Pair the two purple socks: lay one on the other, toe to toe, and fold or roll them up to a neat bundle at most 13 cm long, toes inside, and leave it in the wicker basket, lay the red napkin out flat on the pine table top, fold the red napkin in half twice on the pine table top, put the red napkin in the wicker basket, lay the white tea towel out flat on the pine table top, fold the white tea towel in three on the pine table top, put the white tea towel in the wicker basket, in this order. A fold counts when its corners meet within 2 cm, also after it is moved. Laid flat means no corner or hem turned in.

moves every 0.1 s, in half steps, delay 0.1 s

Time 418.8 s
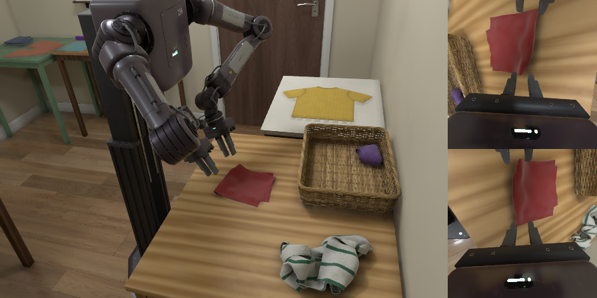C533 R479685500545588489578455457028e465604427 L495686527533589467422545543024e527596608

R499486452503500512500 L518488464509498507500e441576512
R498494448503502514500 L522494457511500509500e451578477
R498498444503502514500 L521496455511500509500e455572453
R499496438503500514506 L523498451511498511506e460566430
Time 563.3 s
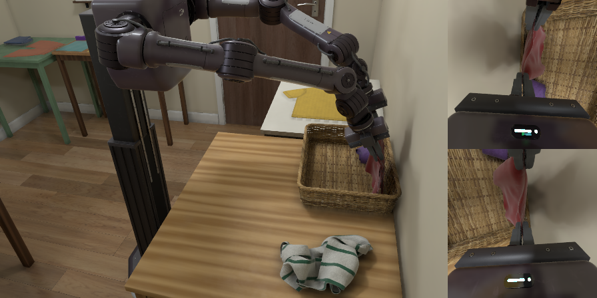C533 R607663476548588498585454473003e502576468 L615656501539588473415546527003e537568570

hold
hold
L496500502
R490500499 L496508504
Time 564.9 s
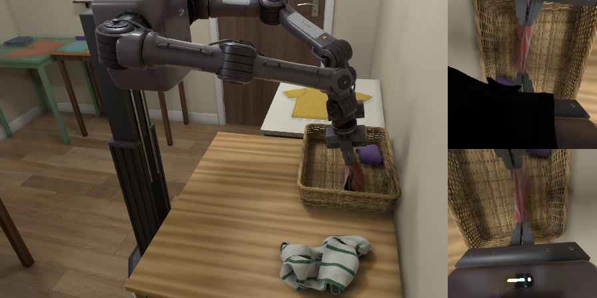C533 R587672483521597507594481470003e502576466 L594668510513597482406518529003e538569574

R476508505503500506500 L477508507501500506500
R484504500
hold
L496498500
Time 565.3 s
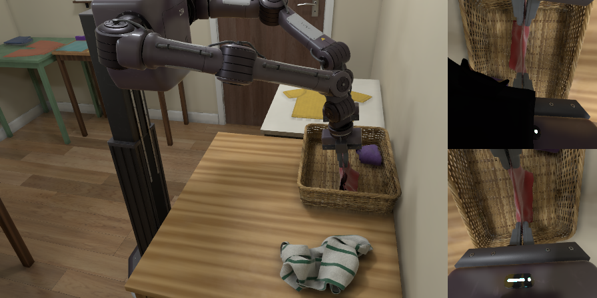C533 R584674484518598508594486470003e502577466 L590670511509598483405514529003e538570575

hold
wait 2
R490496499
R488494499
hold
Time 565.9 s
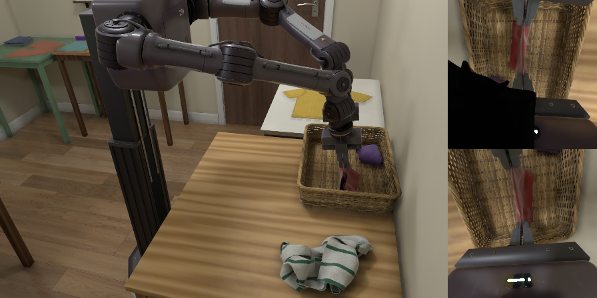C533 R584674484518598508594486470003e502577465 L590670511509598483405514529003e538570575

hold
hold
hold
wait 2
R492508501500500502500e505508528 L492508503502500502500
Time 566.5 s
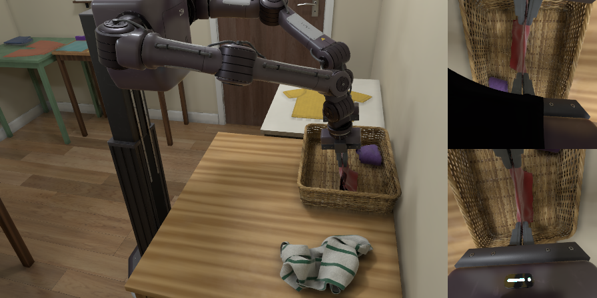C533 R583673484518598508594486470003e502577464 L590670511509598483405514529003e538570575

R490520503500500504500 L488520503502500504500
R488526505500500504500 L484528504500500504500
R484530504502500504500 L482532504500500504500
R480532504502500504500 L479534506502500504500
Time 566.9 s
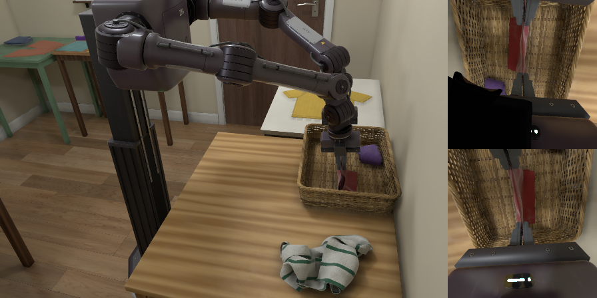C533 R583677485515598509595488470003e502579470 L588674512507598484405512530003e537572574

R474532505500500504500 L475534507502500504500
R469530507500500504500 L471534509500500504500
R466530506500502504500 L471534509500500504500
R467532508502500504500 L471536509e497518490
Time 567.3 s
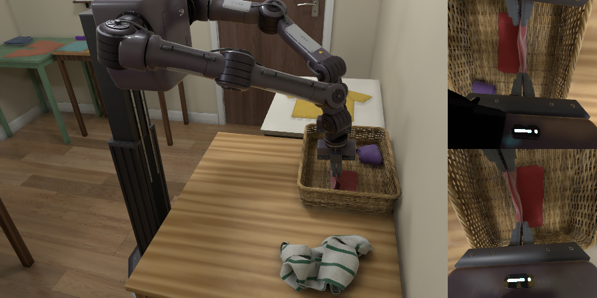C533 R579685486512599510595491470003e501584473 L584682513504599485405508530003e537577574

R469530507502500504500 L471536509500500504500
R466528506 L471534509500500504500
R466526506500500504500 L471534509502500504500
R470524505 L473530507
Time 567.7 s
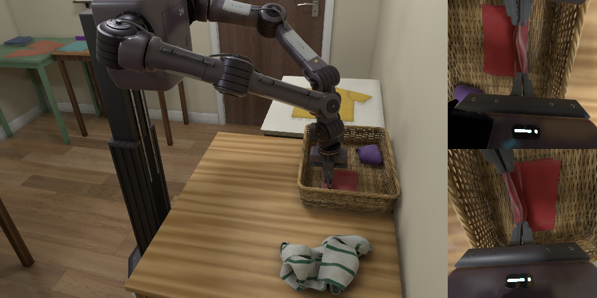C533 R574693488510599511595494469003e500588472 L578690515501599485405505530003e536580574

R472520505500500504500 L473526507500500502500
R472516505 L477522509500500502500
R474514505502500502500 L481518506500500502500
R480510502502500502500 L484512504502500502500
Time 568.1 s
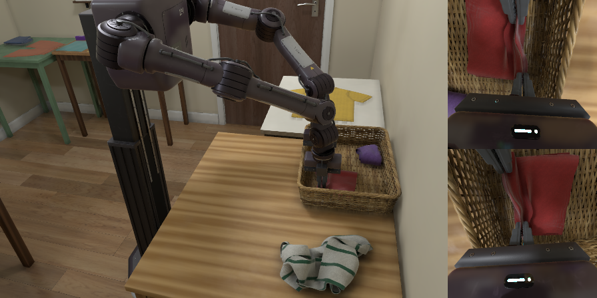C533 R569698489507599511595497470003e499590472 L573697517499599486405503530003e535584575

R484506502 L490506501
hold
L496500502
hold
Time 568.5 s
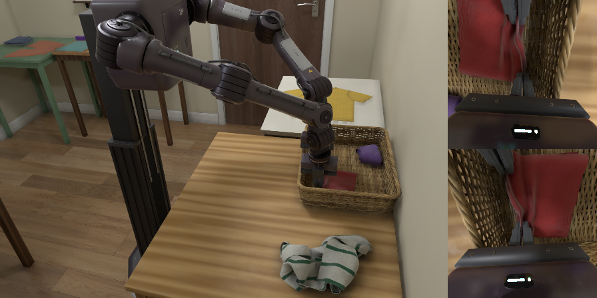C533 R567700490507599512595497470004e498591470 L571699517498599487405502530003e535585575

hold
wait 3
L498500500
hold
hold
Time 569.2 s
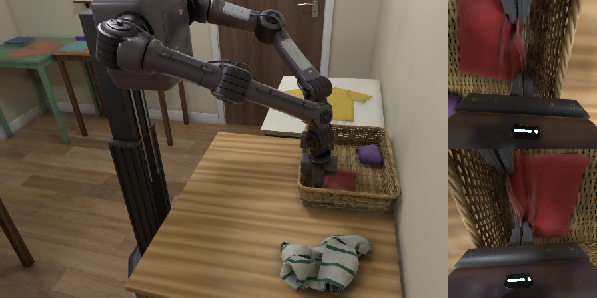C533 R567700490506599512595497470004e498591470 L571699517498599487405502530003e535585575

hold
R486494499 L496492500
R482490502 L494484503
R480486500 L494478503
R478484502 L494478501
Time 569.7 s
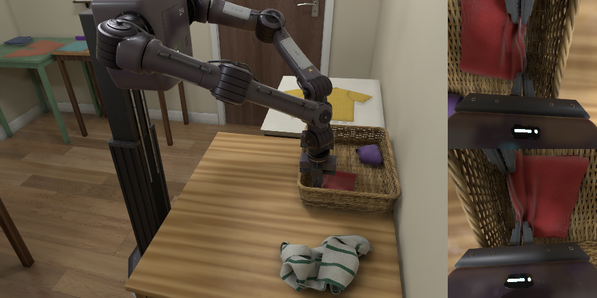C533 R566699490506599512595497470003e498590467 L571697518498599487405502530003e535584576

R482486502 L496482500
R488490503 L496488500
hold
hold
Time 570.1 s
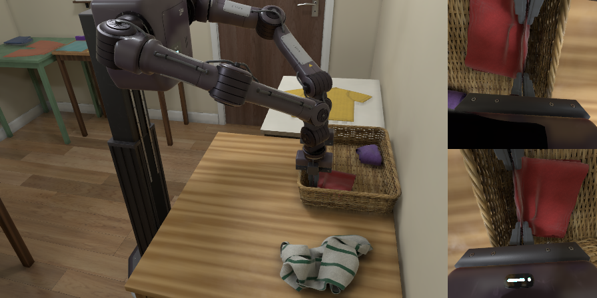C533 R563696491506599512595498469003e498588461 L570694518498599487405502530003e536582578

hold
hold
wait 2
R498500500
hold
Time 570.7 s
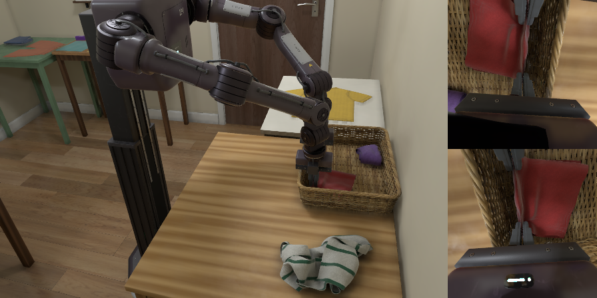C533 R563696491506599512595498470003e498588461 L570694518498599487405502530003e536582578

hold
hold
R504482496 L506480497
R511464493 L515462494
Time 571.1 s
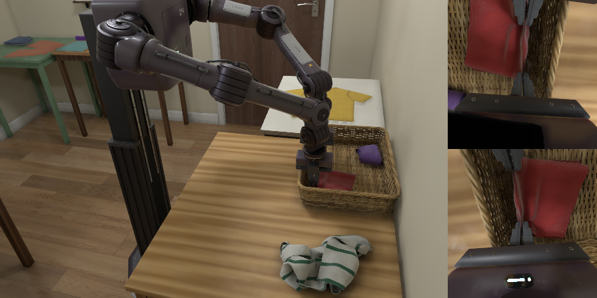C533 R563697491506599512595498470003e498588462 L570694518498599487405502530003e536582578

R517452492 L521450494
R521448492 L523446491
R527442491498500498500 L531440489498500498500
R531440489497500494500 L535436488497500494500
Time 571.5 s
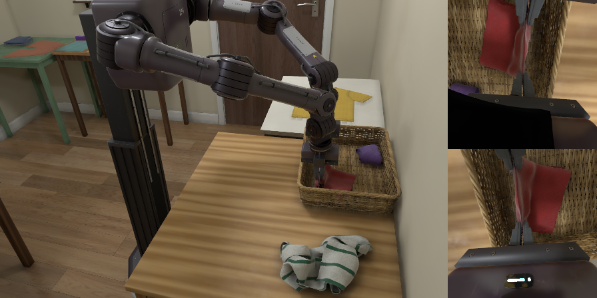C533 R568687490506599512595497470003e500583461 L575684516498599487405502530002e537577577

R535438488497500490500 L539436488497500490500e503466490
R537438486497500488500 L543436485497500488500e502468486
R542440483497500486500 L546438483497500486500e500474484
R548444481494500485500 L550444483494500485500e499478486
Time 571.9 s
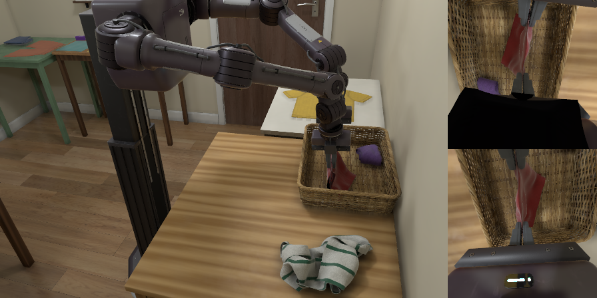C533 R577674487513599509595491470003e501576460 L585671513505599485405509530003e538569577

R554448482494500481500 L556450482494500481500
R556454482493500477500 L558456482493500477500
R556466480493500477500 L558466482493500477500
R556478480494500479500 L558478482493500477500
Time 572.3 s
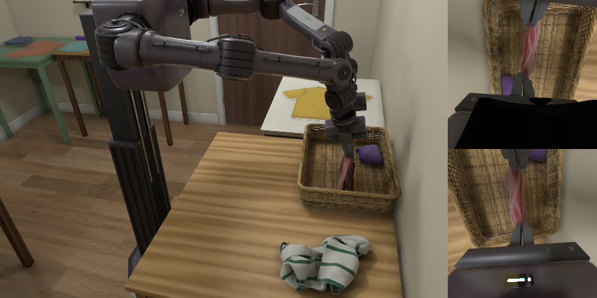C533 R589663483527596505593476471003e502571460 L598660509519596480407524529003e538565576

R556490480494500479500 L556490482493500477500
R554500482493500477500 L554500482492500479500
R543508485494502481500 L545508485494500483500
R531512489494502485500 L533512490496500484500
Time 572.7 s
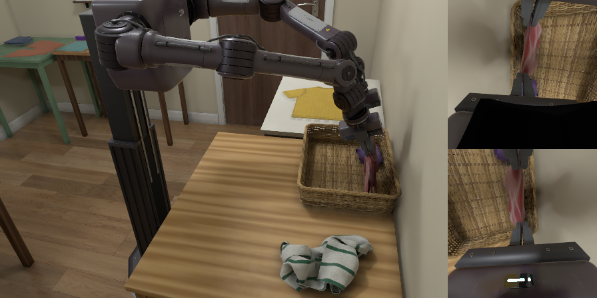C533 R603661479542591501587460472003e502574465 L611657505534591475413540527003e538567573

R515514492497500490500 L517516494497500490500
R502514498 L506518499
R492512499500500498500e497520528 L498514500
R486506501 L492508501
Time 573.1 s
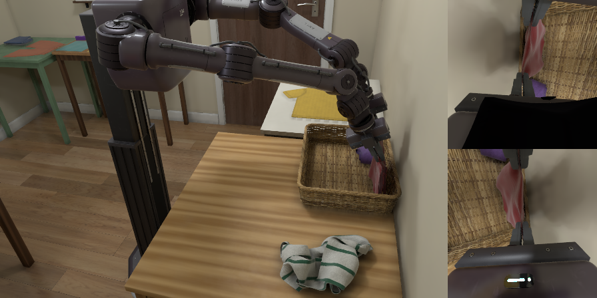C533 R609665477548588499584454473003e502580476 L617661503540588474416547526003e537571570

R474504501500500504500 L481504506500500504500
R462504506503500510500 L467506510503500510500
R453504511505500513500 L459504512505500513500
R449508511506500517500 L453506515506500517500
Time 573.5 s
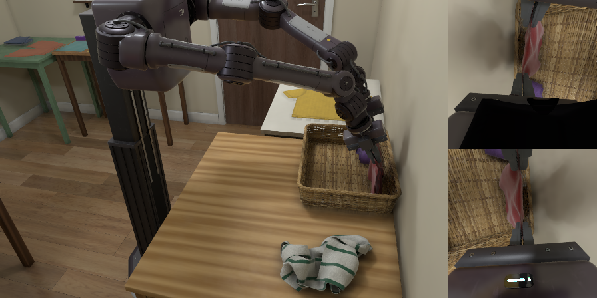C533 R606667478545589499586456473003e502579472 L613663504537589474414543527003e537571571

R451510509506500517500 L453510515506500517500
R455512511504500516500 L457512513504500516500
R465508508503500512500 L467508510503500512500
R475506507503500508500 L477506507503500508500
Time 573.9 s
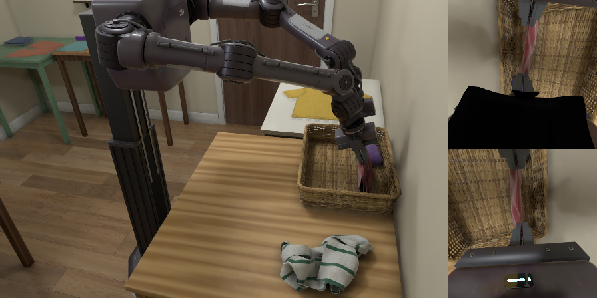C533 R597669480534594503590468471003e502578470 L604666507526594478409531528003e537571572

R482502500
R488498499
hold
hold
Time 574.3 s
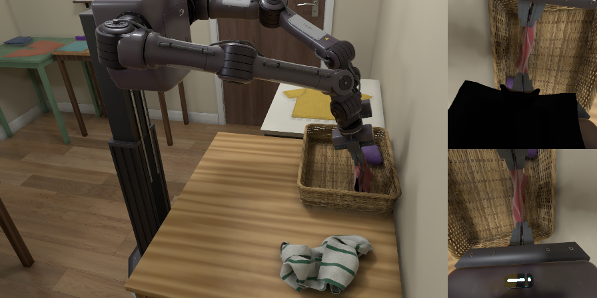C533 R595671481530595504591472471003e502578470 L602667508522595479408528529003e537571572

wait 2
R490496499
R488496499
hold
R490496499
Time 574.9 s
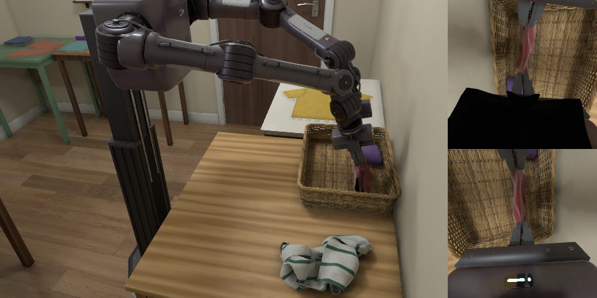C533 R595670481531595504591472471003e502577469 L602667508522595479408528529003e537571572

hold
hold
hold
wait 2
R482510502500500504500 L487508505500500502500
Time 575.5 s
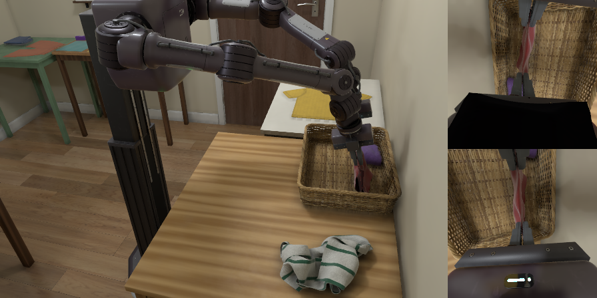C533 R594670481530595504591472471003e502577469 L602667508522595479408528529003e537571572

R474520505503500506500 L475522509503500506500
R469526507503500508500 L469530509503500510500e494516483
R465530508503500510500 L465534510503500510500e496516480
R463534510503500512500e496526535 L465536510503500510500e492520481
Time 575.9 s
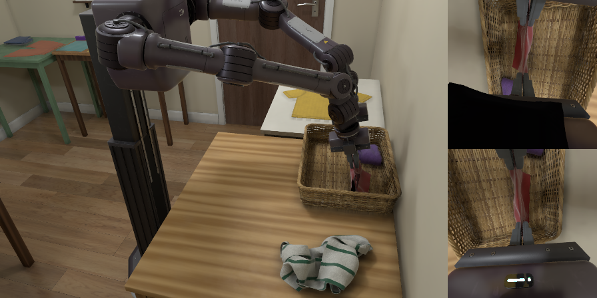C533 R591674482526596505592476470003e502579470 L598671509518596480407523529003e537572572

R463532508503500510500e495528529 L463536512503500512500
R461530508503500510500e493530527 L463534512503500510500
R461530508503500510500e494524523 L463534512503500510500
R461530508503500510500e496518517 L463536512503500510500
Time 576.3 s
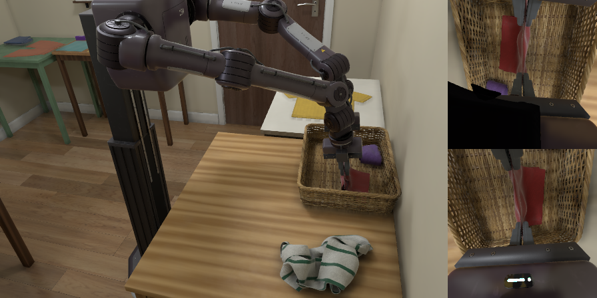C533 R585682484519598508594485470003e501584475 L591679511510598482406515529003e536576571

R462528506503500510500e494520515 L465534512503500510500
R463528508503500508500e492524517 L465534510503500508500
R467528508503500508500e493520513 L467534510503500506500
R468524505503500506500e493518509 L469534509503500506500
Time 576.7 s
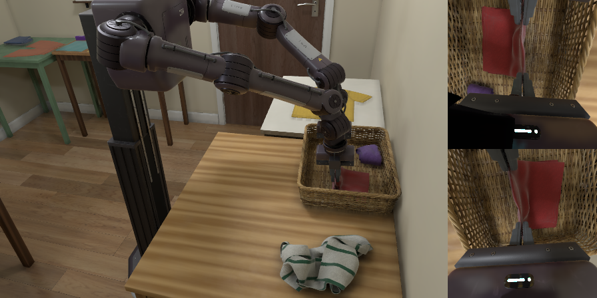C533 R579690486512599510595492470003e500588478 L584688513503599485405508530002e535580571

R470524505500500504500e493520509 L471532507503500506500
R474524505500500504500e493518509 L472528505
R476522505502500504500e493518509 L477526507500500502500
R476516505e491520509 L479524508500500502500
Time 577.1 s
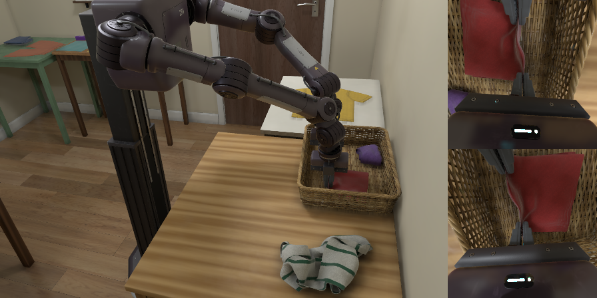C533 R574696488508599511595496470003e499591479 L578695515500599486405504530003e534584570

R478514502500500502500e493518509 L483520506500500502500
R478514500e496510500 L484514504
R478508500e499502494 L484508504
R482502500e499500492 L486502503
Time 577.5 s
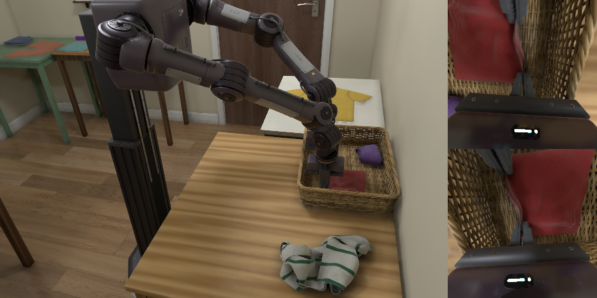C533 R571700489506599512595498470003e498593479 L575700516498599486405502530003e534587571

R484500500 L488500503
R486498499
hold
hold
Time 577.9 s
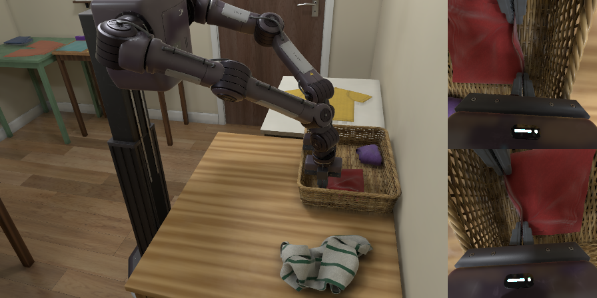C533 R570701489506599512595497470003e499592476 L573700517498599486405503530003e534587572

hold
R490500499500500500510 L496498500502500500510
R492500499500500500516 L496498500500500500508
L496496500
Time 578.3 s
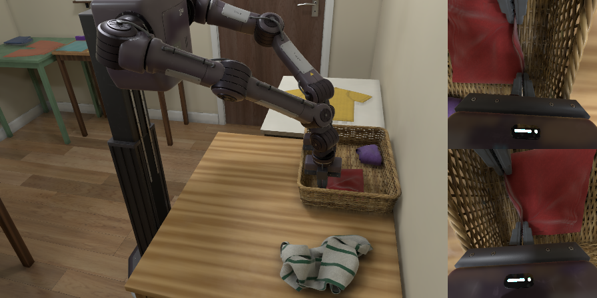C533 R570701489507599512595497470003e499592476 L573700517498599487405502530003e534587572

R490498499500500502527 L496494502500500500514
L496494502
R494496499500500500525 L496494500500500500509
L496492500
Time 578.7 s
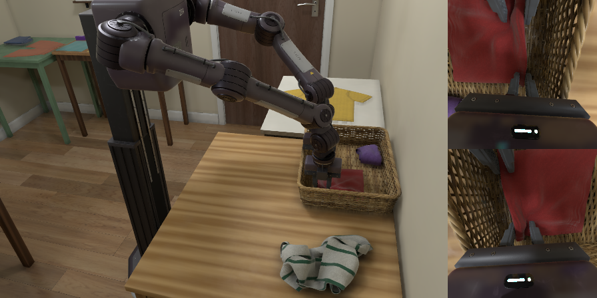C533 R570701489505599512595498470037e499592477 L573700517498599487405502530013e534586573

R492496499500500498504 L494492501500500500511
R492496499
L496496500
L496486500
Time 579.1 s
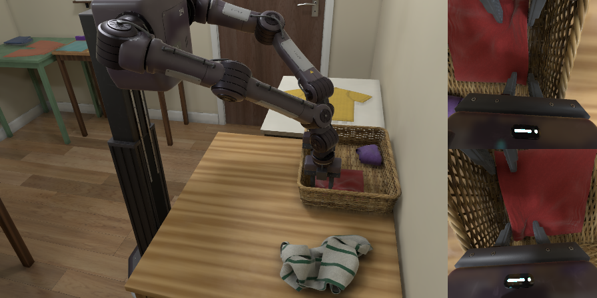C533 R570701489506599512595498470044e499592476 L572699517498599487405502530024e534586574

L496474500
L496466502
L494462503
L494462501
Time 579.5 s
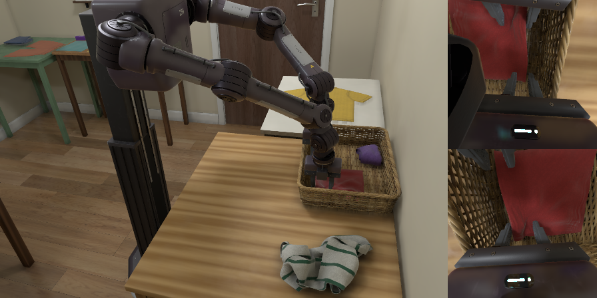C533 R570701489506599512595498470044e499592476 L572694517498599487405502530024e536583576

L496466500
L496476500
L496486500
L496492500
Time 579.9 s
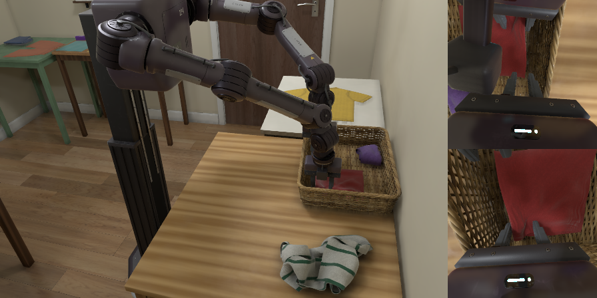C533 R570701489506599512595498470044e499592476 L572687517498599487405502530024e537578579

hold
hold
hold
R490490499
R488484499
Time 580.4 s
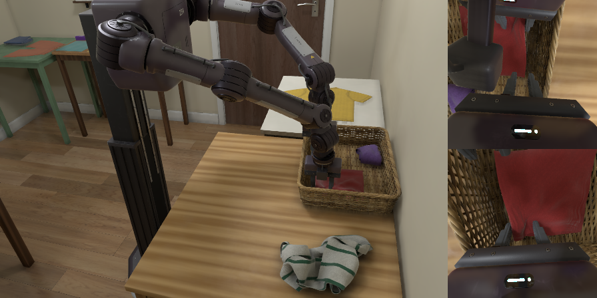C533 R570701489506599512595498470044e499592476 L572687517498599487405502530024e537578580

R486478499500502500500
R482472502
R482464502e503482468
R486460503e501484474
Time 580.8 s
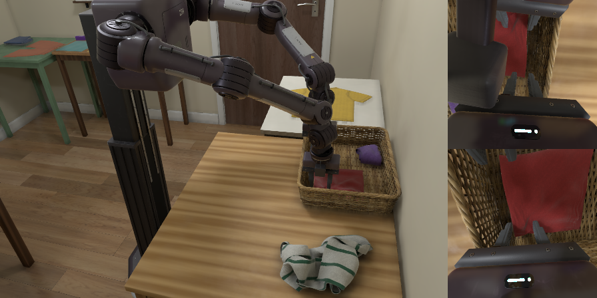C533 R568697490506599512595498469044e500586468 L572687517498599487405502530024e537578580

R488458501
R490458501
R496468500
R496480500
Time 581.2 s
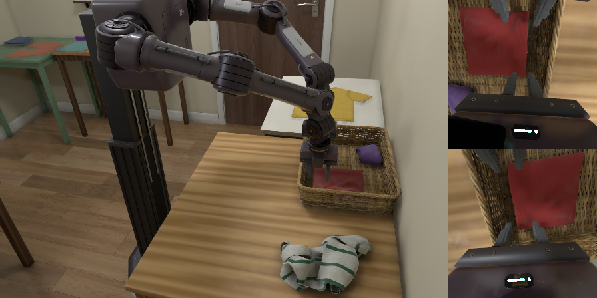C533 R566688490507599512595497469044e500581460 L572687517498599487405502530024e537578580

hold
hold
R496498498500498500500
hold
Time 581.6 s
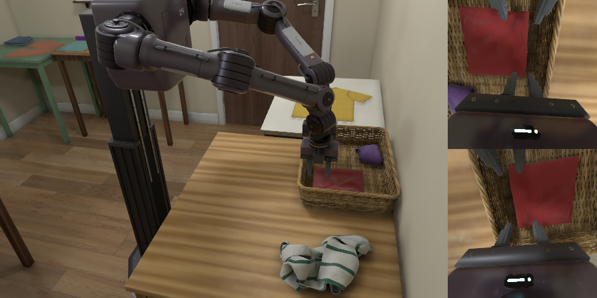C533 R566686490506599512595498469044e500579459 L572687517498599487405502530024e537578580

R496498500
hold
hold
R498498500
R500500500
